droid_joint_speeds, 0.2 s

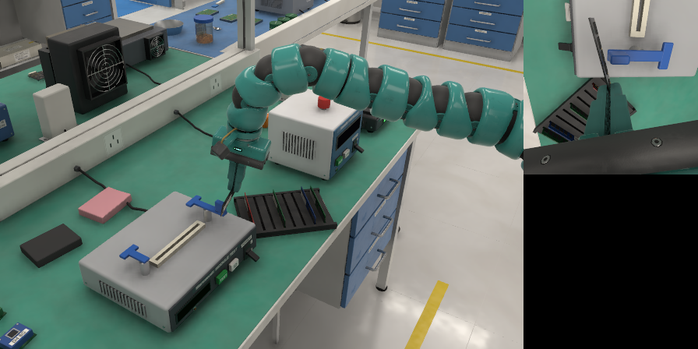R joints 77 36 -29 3 12 -33 -77, 679 -538 178, 14 -10 -99, 87 -47 17, 3. Torso joints 640. Camera 826 358 797, -19 -82 -55, -98 22 1

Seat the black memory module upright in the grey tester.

[-0.70, 0.09, 0.23, -0.13, -0.04, 0.12, 0.60, 1.00, 0.000]
